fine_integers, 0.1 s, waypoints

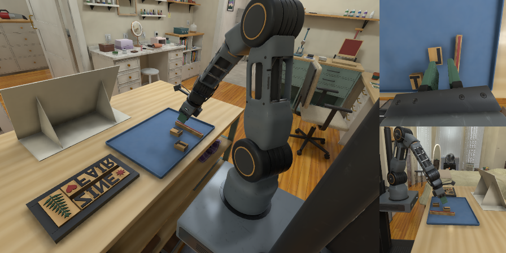R 432 -166 931, 42 4 -91, 14 -99 1, 22. Base. Camera 29 413 1351, 45 -71 -55, -81 -58 8
43165,-16589,93107,-30451,-2128,-6769,2201,0,0,0

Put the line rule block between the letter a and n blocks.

42976,-19785,92107,-30792,434,-6818,2201,9,-1,-4
